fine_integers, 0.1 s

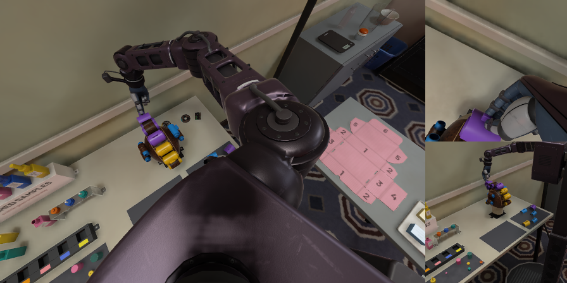R 545 -148 1026, -55 47 -69, 68 -23 -69, 1, tips 12 31 104, 19 44 105, 6 46 105, -9 36 47, -18 35 42. Base. Head -51 66. Camera 90 -49 1549, 25 -31 -91, -78 -63 0
54549,-14811,102567,-19840,-12702,2908,109,1209,3140,10408,1887,4442,10504,582,4577,10496,-866,3637,4668,-1838,3549,4225,0,0,0,-8912,11517

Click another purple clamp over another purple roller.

54283,-14816,102318,-20800,-12931,3113,0,1419,4388,9978,1746,3654,10184,529,4147,10288,-898,3583,4636,-1805,3547,4219,5,7,-1,-8883,11498
